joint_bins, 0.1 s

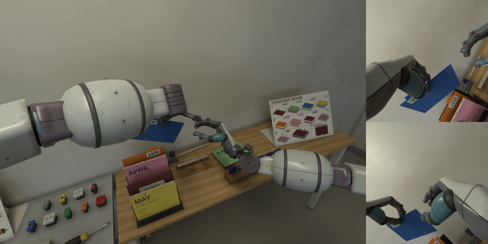R joints 43 61 -49 110 -77 -31 -138, 734 -249 364, 54 82 20, 78 -58 23, 30, tips 21 33 154, 34 83 155, 9 83 155. L joints 124 17 -107 99 47 -69 60, 790 -106 435, 43 29 -85, -84 48 -26, 0, tips 23 -49 152, 33 -68 153, 10 -64 154. Torso joints 534. Base. Camera 187 51 822, 77 -32 -55, -45 -89 -10

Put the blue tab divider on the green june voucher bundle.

129 128 127 128 128 131 126 63 128 128 128 128 128 128 128 128 128 129 128 127 128 127 129 129 0 128 128 128 128 128 128 128 128 128 128 128 128 128
